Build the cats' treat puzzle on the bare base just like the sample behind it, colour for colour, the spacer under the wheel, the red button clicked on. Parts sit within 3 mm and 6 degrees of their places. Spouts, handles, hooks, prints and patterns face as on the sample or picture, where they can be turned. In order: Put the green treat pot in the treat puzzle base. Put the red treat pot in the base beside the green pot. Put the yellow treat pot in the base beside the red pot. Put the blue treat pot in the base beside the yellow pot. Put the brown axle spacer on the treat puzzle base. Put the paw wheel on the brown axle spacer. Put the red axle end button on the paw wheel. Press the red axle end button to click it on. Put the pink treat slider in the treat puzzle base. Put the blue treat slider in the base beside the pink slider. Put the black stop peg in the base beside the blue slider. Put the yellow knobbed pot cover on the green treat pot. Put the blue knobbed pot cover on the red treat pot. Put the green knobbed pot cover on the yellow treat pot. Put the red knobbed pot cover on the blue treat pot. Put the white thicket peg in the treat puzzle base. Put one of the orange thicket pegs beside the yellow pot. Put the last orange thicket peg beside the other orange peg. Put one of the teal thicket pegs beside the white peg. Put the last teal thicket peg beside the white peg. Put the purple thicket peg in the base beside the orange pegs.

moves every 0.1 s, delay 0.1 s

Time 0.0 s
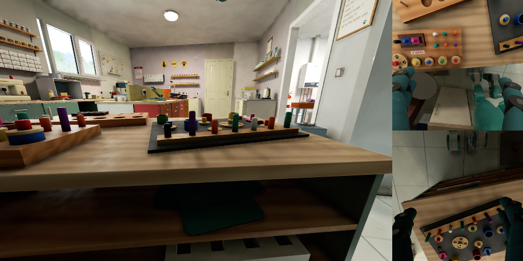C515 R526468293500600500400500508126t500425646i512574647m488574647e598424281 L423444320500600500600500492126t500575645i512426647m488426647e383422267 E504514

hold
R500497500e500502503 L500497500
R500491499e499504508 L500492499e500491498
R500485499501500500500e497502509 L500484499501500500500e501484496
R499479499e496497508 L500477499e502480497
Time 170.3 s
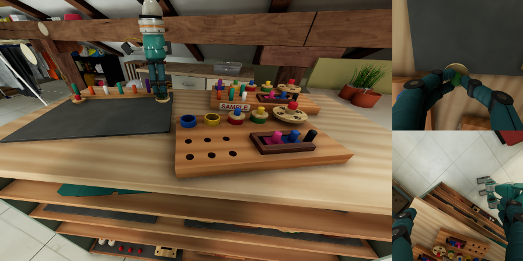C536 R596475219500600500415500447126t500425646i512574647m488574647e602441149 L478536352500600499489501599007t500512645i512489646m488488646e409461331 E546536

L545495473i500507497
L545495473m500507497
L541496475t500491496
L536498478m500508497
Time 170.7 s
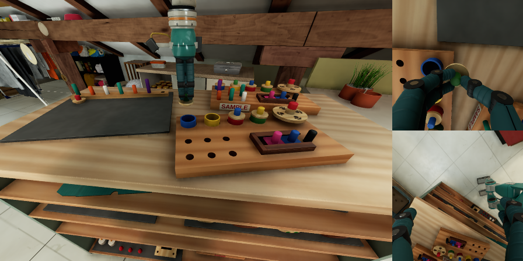C536 R596475219500600500415500447126t500425646i512574647m488574647e602441149 L498534340500600499489501599007t500512645i512489646m488488646e424470337 E546536

L529502482
L523505486t500490496i500508497
L516509491
L509511495
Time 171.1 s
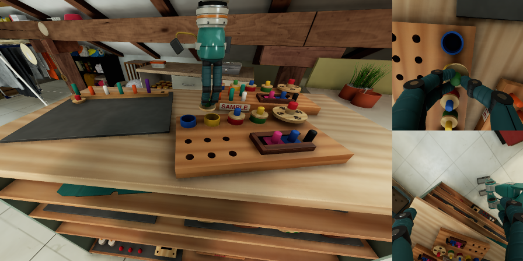C536 R596475219500600500415500447126t500425646i512574647m488574647e602441149 L510535333499600499490501599007t500512645i512489646m488488646e435475339 E546536

L504508498
L501503499500500499500
hold
hold
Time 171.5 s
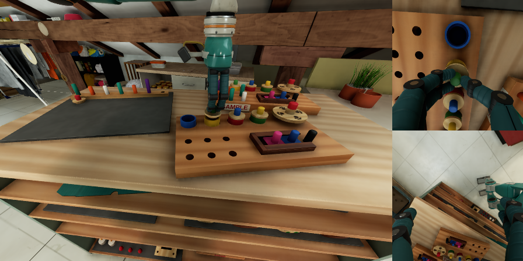C536 R596475219500600500415500447126t500425646i512574647m488574647e602441149 L511538332500600499489501599007t500512645i512489646m488488646e436477338 E546536

L500501501499500499500
L499502501498500498500
L499504501
L499505500
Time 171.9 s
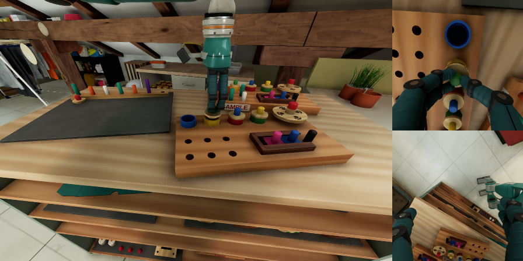C536 R596475219500600500415500447126t500425646i512574647m488574647e602441149 L511538332502600497489503599007t500512645i512489646m488488646e434477338 E546536

L500505500
L500505500
hold
L500501500
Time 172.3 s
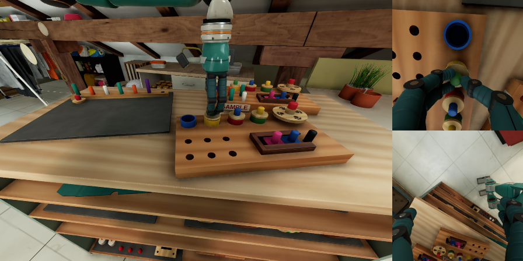C536 R596475219500600500415500447126t500425646i512574647m488574647e602441149 L511541332502600497489503599007t500512645i512489646m488488646e434478338 E546536

hold
hold
Lt500495498i500504499m500504499
Lt500499500i500501500m500501500
Lt500502500i500499500m500499500
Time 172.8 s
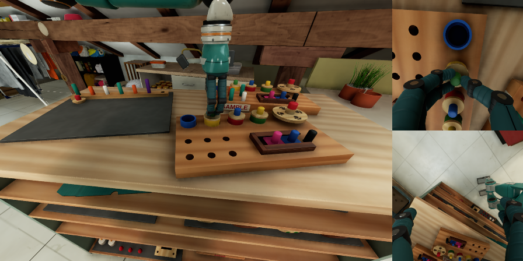C536 R596475219500600500415500447126t500425646i512574647m488574647e602441149 L511541332502600497489503599008t500512645i512488647m488487647e434478338 E546536

Lt500503500i500497500m500497500
Lt500504500i500496500m500496500
Lt500506500i500494500m500494500
Li500493500m500494500
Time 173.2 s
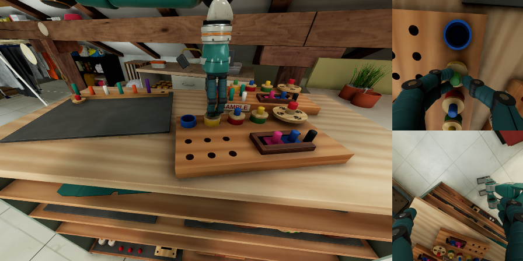C536 R596475219500600500415500447126t500425646i512574647m488574647e602441149 L511541332502600497489503599016t500517646i512485647m488484647e434478338 E546536

Li500494500m500494500
Li500497500m500498500
Li500501500m500501500
L500496500i500501500
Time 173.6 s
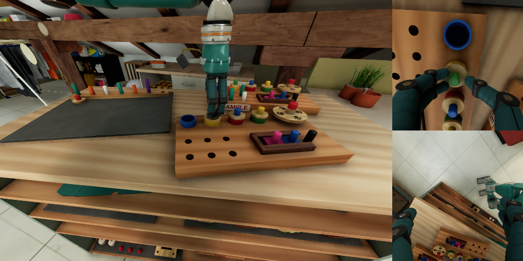C536 R596475219500600500415500447126t500425646i512574647m488574647e602441149 L511541332502600497489503599023t500520645i512480647m488479647e434478338 E546536

L500489500i500501500
L491482503
L476480508500501500500
L462485513500503500500
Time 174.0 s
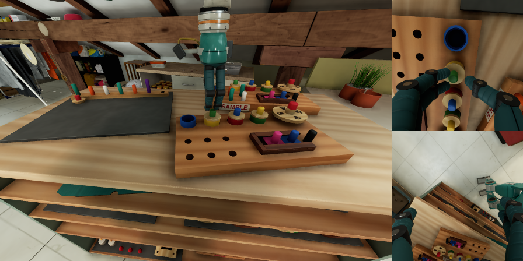C536 R596475219500600500415500447126t500425646i512574647m488574647e602441149 L506534334502600497490503599022t500520645i512481647m488481647e429473338 E546536

L454494517500506500500
L451500518500508501500
L450502518500508501500
L450502518500507501500
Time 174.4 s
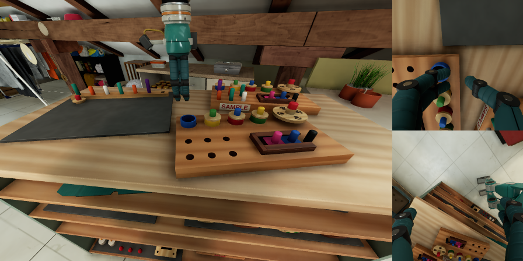C536 R596475219500600500415500447126t500425646i512574647m488574647e602441149 L485533342502600497500503600022t500520645i512481647m488481647e411462332 E546536

L450502518500506500500
L451503518500506500500
L451503518500506501500
L451502518500506501500
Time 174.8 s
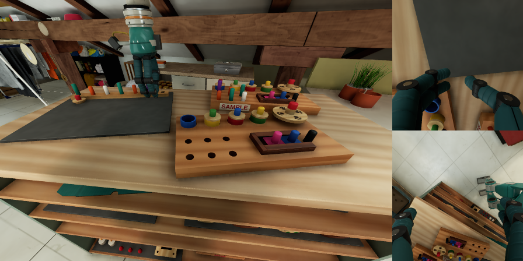C536 R596475219500600500415500447126t500425646i512574647m488574647e602441149 L464534350501600497509502600022t500520645i512481647m488481647e399448323 E546536

L450502519500506500500
L450502518501506500500
L450502518501506500500
L450502519500506500500
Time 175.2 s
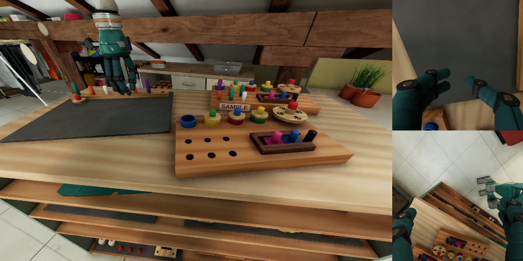C536 R596475219500600500415500447126t500425646i512574647m488574647e602441149 L441535358502600498518501598022t500520645i512481647m488481647e395435315 E546536

L450502519500506501500
L451503518500506501500
L450503518500506500500
L450502519501506500500
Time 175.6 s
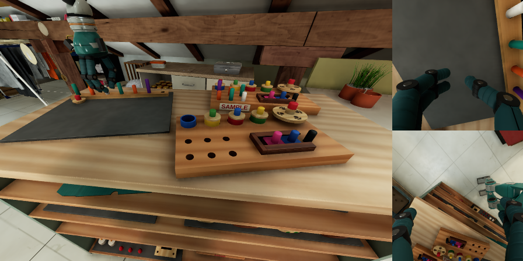C536 R596475219500600500415500447126t500425646i512574647m488574647e602441149 L419536366502600498526502597022t500520645i512481647m488481647e394432312 E546536

L450502519501506501500
L450503518500506501500
L450503518500507500500
L453505518500507500500
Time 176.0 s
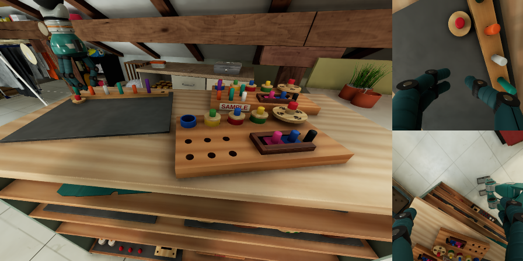C536 R596475219500600500415500447126t500425646i512574647m488574647e602441149 L397537374502600499535501594022t500520645i512481647m488481647e393435313 E546536

L457509516501506501500
L466512512
L480514507
L491511503500501500500
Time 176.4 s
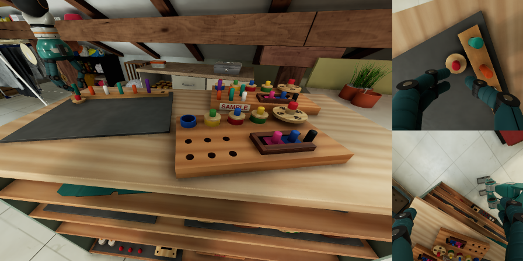C536 R596475219500600500415500447126t500425646i512574647m488574647e602441149 L384542380501600499540500592022t500520645i512481647m488481647e393442316 E546536

L497505501
hold
hold
hold
hold
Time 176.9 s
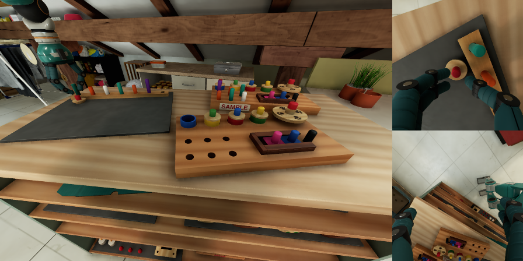C536 R596475219500600500415500447126t500425646i512574647m488574647e602441149 L382544380501600499540500591022t500520645i512481647m488481647e393445318 E546536

L500507501
L499513501t500496500i500504500m500504500
L499515500t500495500i500505500m500505500
L500512500t500495500i500505500m500505500
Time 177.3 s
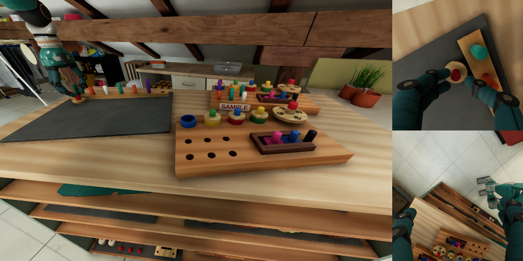C536 R596475219500600500415500447126t500425646i512574647m488574647e602441149 L382548380501600499540500591017t500517645i512483647m488483647e393448319 E546536

L500506500t500495500i500505500m500505500
L500502500t500495500i500505500m500505500
Lt500495500i500505500m500505500
L500499500t500499500i500501500m500501500
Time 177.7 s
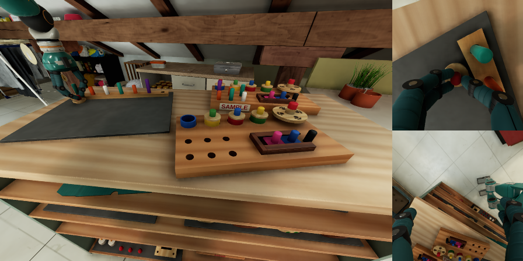C536 R596475219500600500415500447126t500425646i512574647m488574647e602441149 L382550380501600499540500591009t500513646i512487647m488487647e393449319 E546536

L502493499t500495497i500503498m500504498
L507486497t500491496i500506497m500507497
L521482491500498500500t500489494i500508496m500509496
L535483484500496500500t500490496i500508497
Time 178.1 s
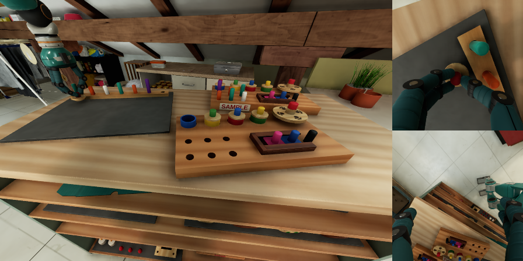C536 R596475219500600500415500447126t500425646i512574647m488574647e602441149 L386545378501600499539500592007t500512645i512488646m488488647e393443317 E546536

L545487480500494500500t500490496
L549492478500492500500e499481489
L550495478500492500500e499487492
L550496478500493500500e500491495
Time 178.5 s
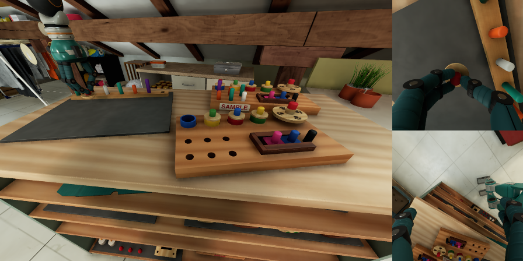C536 R596475219500600500415500447126t500425646i512574647m488574647e602441149 L407540369501600500530500596007t500512645i512488646m488488646e393434312 E546536

L549496477499493500500
L550496478499493499500
L550496478500493499500
L550496478500493500500
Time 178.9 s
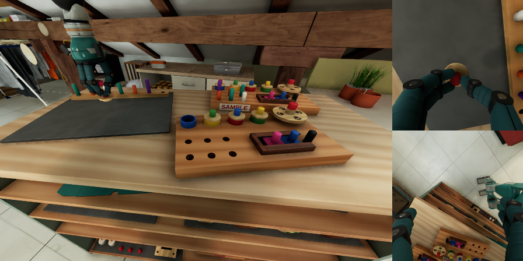C536 R596475219500600500415500447126t500425646i512574647m488574647e602441149 L429539360501600500520500598007t500512645i512488646m488488646e394432312 E546536

L549496478499493500500
L550496478499493499500
L550496478500493499500
L549496478500493500500
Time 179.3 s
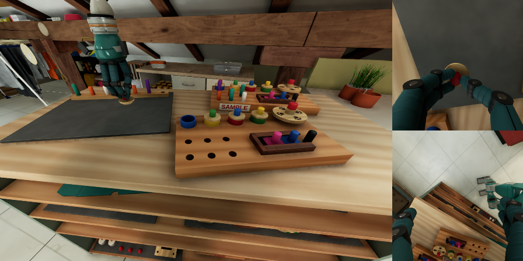C536 R596475219500600500415500447126t500425646i512574647m488574647e602441149 L451537350501600499510501599007t500512645i512488646m488488646e395438317 E546536

L549496478500493500500
L550496478500493500500
L550496479500493499500e521535524
L548496480500493499500e528534523
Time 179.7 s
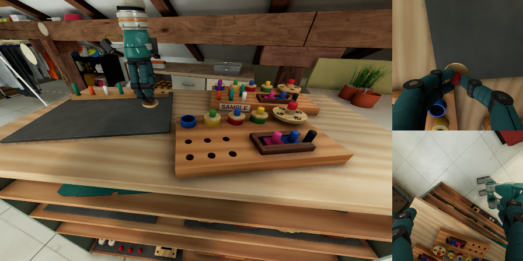C536 R596475219500600500415500447126t500425646i512574647m488574647e602441149 L473534340500600500500500600007t500512645i512488646m488488646e402453326 E546536

L543497481499492500500e531531521
L538497483500491500500
L531503486
L524506489500498499500
